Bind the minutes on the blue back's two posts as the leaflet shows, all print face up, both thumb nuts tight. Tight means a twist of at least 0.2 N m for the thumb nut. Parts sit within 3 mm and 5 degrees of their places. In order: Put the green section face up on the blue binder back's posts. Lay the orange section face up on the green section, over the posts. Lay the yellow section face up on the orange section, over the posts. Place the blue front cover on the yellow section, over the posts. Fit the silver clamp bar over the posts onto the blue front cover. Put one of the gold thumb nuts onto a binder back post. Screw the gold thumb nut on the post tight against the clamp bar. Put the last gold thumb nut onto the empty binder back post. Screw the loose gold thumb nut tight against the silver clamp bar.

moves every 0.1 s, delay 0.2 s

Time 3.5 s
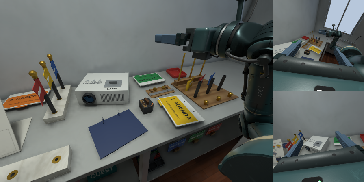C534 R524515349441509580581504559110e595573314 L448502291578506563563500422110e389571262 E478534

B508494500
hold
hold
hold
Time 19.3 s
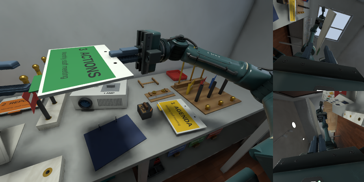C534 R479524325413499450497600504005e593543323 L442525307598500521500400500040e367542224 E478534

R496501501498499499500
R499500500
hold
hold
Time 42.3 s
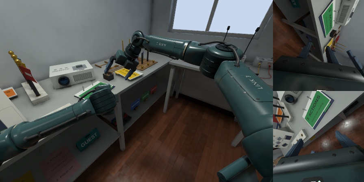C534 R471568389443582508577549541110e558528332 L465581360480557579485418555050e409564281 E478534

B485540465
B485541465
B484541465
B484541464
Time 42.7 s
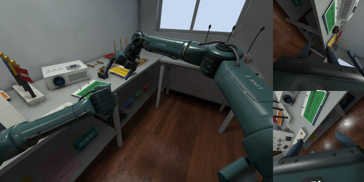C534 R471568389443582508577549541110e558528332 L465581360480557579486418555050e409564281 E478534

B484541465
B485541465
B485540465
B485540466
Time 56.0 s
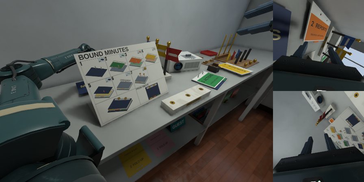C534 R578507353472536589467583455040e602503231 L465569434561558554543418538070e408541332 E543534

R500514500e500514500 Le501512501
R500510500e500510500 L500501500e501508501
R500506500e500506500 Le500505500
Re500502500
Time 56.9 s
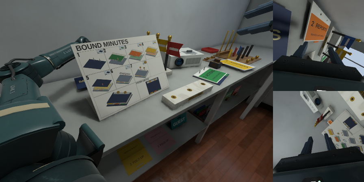C534 R578507353472536589467583455040e602504231 L465562434561557554543418538070e409541333 E543534

L502529512500497500500
L501527512500497500500
L503523511500498500500
L505518511500498500500
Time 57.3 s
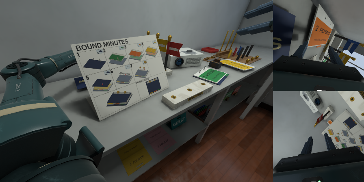C534 R578507353472536589467583455040e602504231 L466572438559558556542418540070e410541335 E543534

L507510511
L508504509
L508502507
L507502506
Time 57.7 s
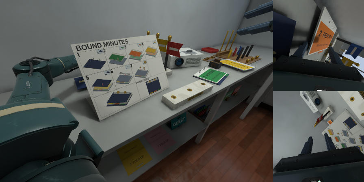C534 R578507353472536589467583455040e602504231 L468578443558557558541418540070e415541338 E543534

L505502505
hold
hold
hold
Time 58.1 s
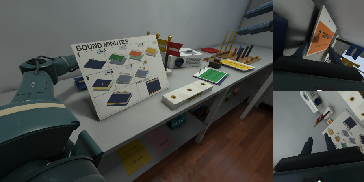C534 R578507353472536589467583455040e602504232 L470578445558558558541418541070e419540341 E543534

L502502501501500500460
L502502501501500500460
L501501500500501499460
L500499499500500499460
L500499500500500500460
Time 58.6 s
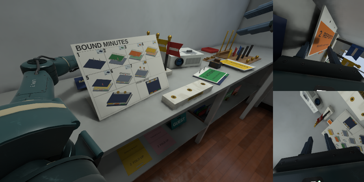C534 R578507353472536589467583455040e602504231 L471579445558558558541418540052e419541341 E543534

L500499500500500500462
hold
hold
hold
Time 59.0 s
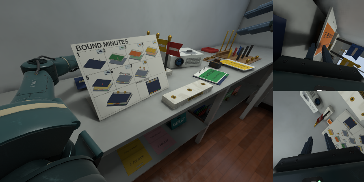C534 R578507353472536589467583455040e602504231 L471578445558558558541418541016e419541341 E543534

hold
L499502500
hold
hold
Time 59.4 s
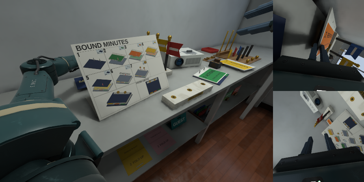C534 R578507353472536589467583455040e602504231 L471578445558557558540418540012e419541341 E543534

L499493500502500498500
L500485501506500494500
L500481501508500492500
L500480500508500491500
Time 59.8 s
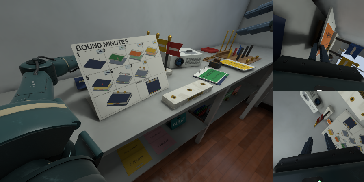C534 R578507353472536589467583455040e602504231 L471577445559555559539416538011e418541340 E543534

L502478497507500491500
L503477495506499493500
L505475492
L507474489502500499500
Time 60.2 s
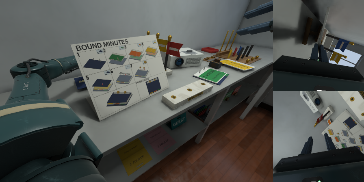C534 R578507353472536589467583455040e602504231 L471567444566537565526407526006e412542336 E543534

L505483492
hold
hold
hold
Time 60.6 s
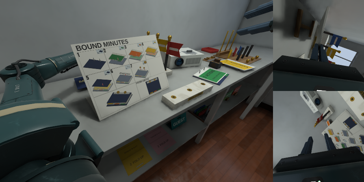C534 R578507353472536589467583455040e602504231 L473559441566535566525406524006e410542334 E543534

hold
R495499499501499500500 L498484494501501496500
R489499498502497500500 L496469488502501492500
R484497496502496500500 L494459484503501491500
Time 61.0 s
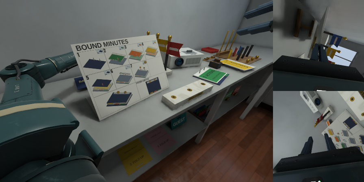C534 R577507353472536589467583455040e602504231 L473558441567534566524406524006e410542334 E543534

R482497496502496500500 L494455482503502490500
R480497496503496500500 L493453481503502489500e489506488
R478497496503495500500e500501500 L493452481503502489500e491508490
R477497496503495500500e499498500 L494454480502502490500
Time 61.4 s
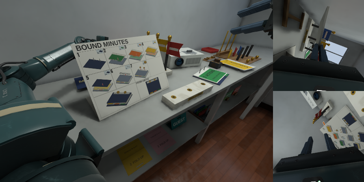C534 R569505352466533588470585457040e602504231 L470537432573520566509402520006e403543328 E543534

R477497495503495500500 L496454478502503490500
R478497495503495499500 L499458475501505492500
R478497495503495499500 L502459471501507494500
R477497495503495500500 L506462467501509496500
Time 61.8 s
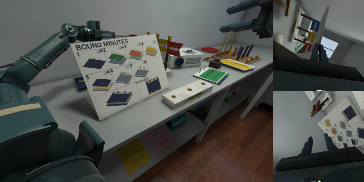C534 R559504350459529587473587458040e602503231 L468517423578509562497402518006e401545325 E543534

R478497495502495500500 L509466464500511498500
R479497496502495500500 L513471461498513500500
R480497496503495500500 L516475458498515502500
R481497496503495500500 L519478457498515503500
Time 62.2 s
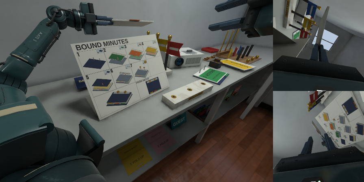C534 R549503348453526584477589460040e601503232 L472502407587508548497402520006e401544325 E543534

R482498496502496499500 L520480456498515504500
R483499497502496499500 L521483457497514505500
R485499498502497500500 L523487458497512505500
R488500502501498501500 L528495460497506505500
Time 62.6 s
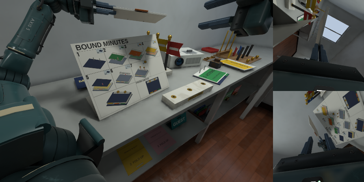C534 R541502346448523582480590462040e600503233 L481494388595516527509403524006e404541328 E543534

R489500505501498500500 L531502462496500505500
R491501507 L531509469496495504500
R494502508 L530514474496493504500
R495502507 L527514479496492503500
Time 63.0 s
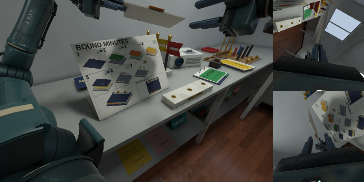C534 R536502348445522581481591463040e599504237 L494494371594525525517406529006e405540329 E543534

R496502506 L524513482497493503500
R497502505 L517510486498494502500
R497501504 L513507489498496502500
L509504493499498501500
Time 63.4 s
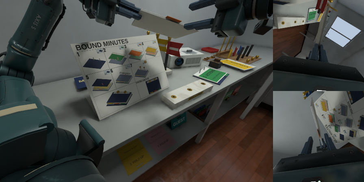C534 R534503350445522581481591463040e597504239 L504500363589531534518408536006e406539330 E543534

R499500501 L505502497
R500500501
hold
hold
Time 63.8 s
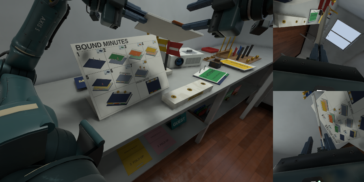C534 R534503351445522581481591463040e596504240 L507501361588532535519409537006e407538331 E543534

L500500500500499500500
hold
L500499499
R499501501
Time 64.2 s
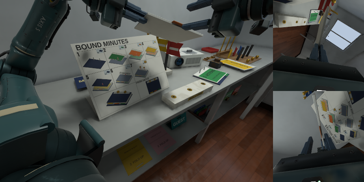C534 R534503351445522581481591463040e596504240 L507502361588533535519409537006e407538331 E543534

R494507505
R489513511
R486513516
R486509517
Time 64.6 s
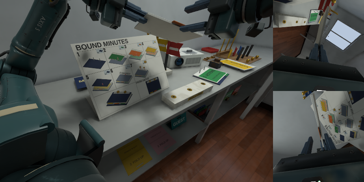C534 R531506354445522581481591463040e595505242 L507501361588533535519409537006e407538331 E543534

R490506514
R494503510
R497501505
hold
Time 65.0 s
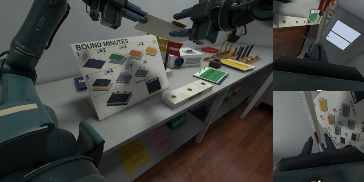C534 R527509360445522581481591463040e590507248 L507501361588533535519409537006e407538331 E543534

R500500500
hold
R500500500500500500460
hold
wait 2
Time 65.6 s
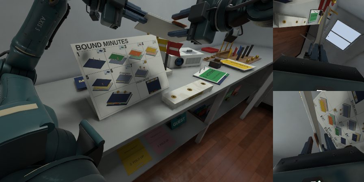C534 R527509360445522581481591463031e590507249 L507501361588533535519409537006e407538331 E543534

hold
hold
hold
hold
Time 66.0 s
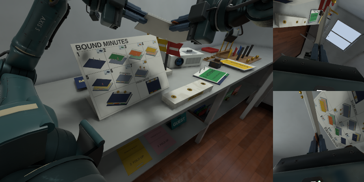C534 R527509360445522581481591463006e590507249 L507502361588533535519409537006e407538331 E543534

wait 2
L500499500499500499540
L500499500499500499540
L500499500500500500540
R500499500 L500500500500500500540
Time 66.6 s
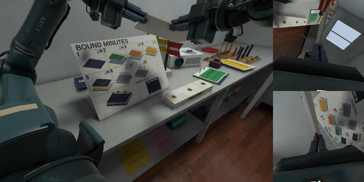C534 R527509360445522581481591462006e590507249 L507501361588533535519409537013e407538331 E543534

L500501500500500500540
L500501500500500500540
L500500500500500500540
L500500500500500500540
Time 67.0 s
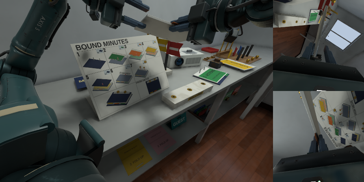C534 R526509360445522581481591462006e589507249 L506501361588533535519409537048e407538331 E543534

L500500500500500500540
L500500500500500500539
hold
hold
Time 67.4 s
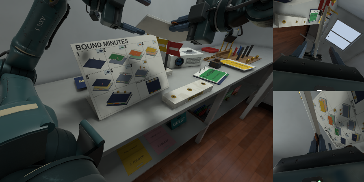C534 R526509360445522581481591462006e589507249 L506501361588532535519409537084e407538331 E543534

hold
hold
L495499498
L488496495
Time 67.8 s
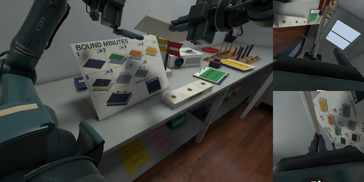C534 R526509360445522581481591463006e589507249 L506501361588532535519409537110e407538331 E543534

R500493500 L482493492
R500481500 L480492492
R500472499 L480492492
R499468499 L480493492
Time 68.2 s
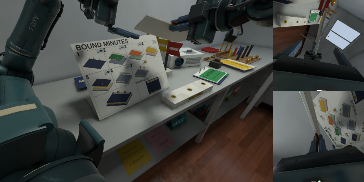C534 R527507360445522581481591462006e589506249 L501499359588532535519409537110e404539329 E543534

R500471500 L485494493
R500474500 L492497497
R500480500
R500486500
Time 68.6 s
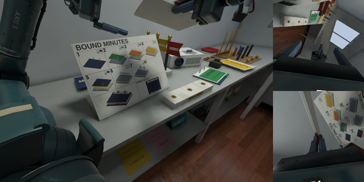C534 R527495360445522581481591462006e586503249 L494497356588532535519409537110e403540327 E543534

R500491499
hold
hold
hold
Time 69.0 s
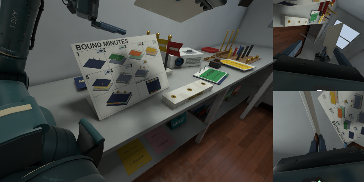C534 R526489360445522581481591462006e583501249 L493496356588532535519409537110e403541327 E543534

hold
B502497503
B504494508
B506491512
B507489515
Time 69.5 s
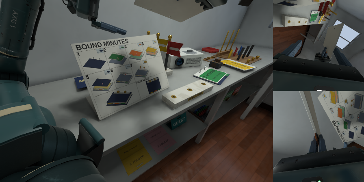C534 R526489360446522581481591463006e583501249 L493497356588532535519409537110e403541327 E543534

B509485518
B511483521
B514480525
B515478529
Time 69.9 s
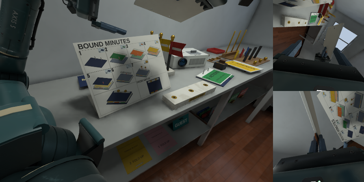C534 R526489360446522581481591463006e583501249 L493496356588532535519409537110e403541327 E543534

B516476532
B518474534
B520471537
B521469539
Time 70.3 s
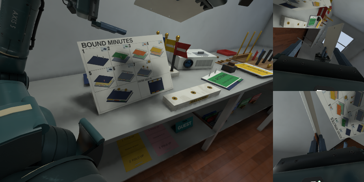C534 R526489360446522581481591463006e583501249 L493496356588532535519409537110e403541327 E543534

B522468541
B523467544
B524465546
B525464546
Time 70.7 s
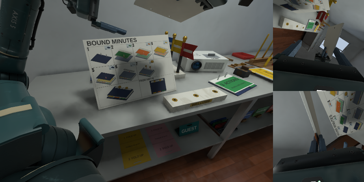C534 R526489360446522581481591463006e583501249 L493496356588532535519409537110e403541327 E543534

B526463548
B526463549
B526463549
B527462550
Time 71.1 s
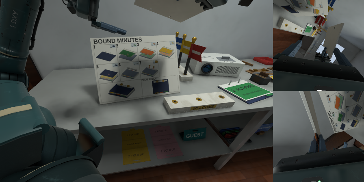C534 R527489360446522581481591463006e583501249 L493496356588532535519409537110e403541327 E543534

B527462549
B526462549
B525463548
B525464547
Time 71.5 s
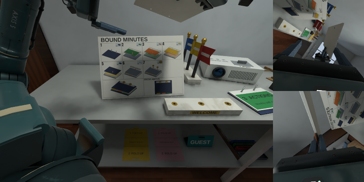C534 R526489360446522581481591463006e583501249 L493496356588532535519409537110e403541327 E543534

B525465546
B524466545
B523467543
B522468542
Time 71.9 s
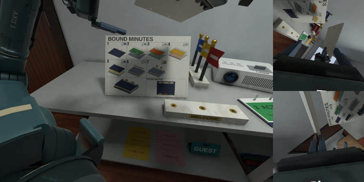C534 R526489360446522581481591463006e583501249 L493496356588533535519409537110e403541327 E543534

B520471538
B519473535
B517475532
B515477530
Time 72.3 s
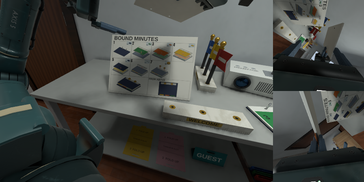C534 R526489360446522581481591463006e583501249 L493496356588532535519409537110e403541327 E543534

B514479528
B512481524
B511484520
B509487516
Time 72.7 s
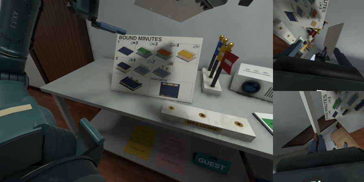C534 R526489360446522581481591463006e582501249 L493496356588532535519409537110e402541328 E543534

B507490513
B504492510
B502495506
hold
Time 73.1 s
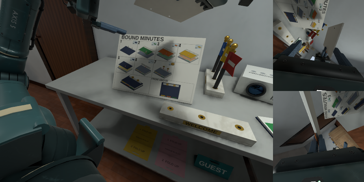C534 R526489360445522581481591463005e583501249 L493497356588533535519409537110e403541327 E543534

hold
hold
hold
E498500
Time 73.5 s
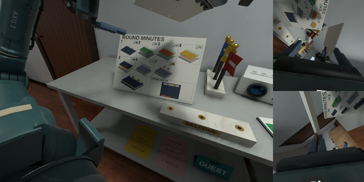C534 R526489360446522581481591463005e583501249 L493497356588532535519409537110e403541327 E543534

E482500
E454500
E420500
E390500
E369500
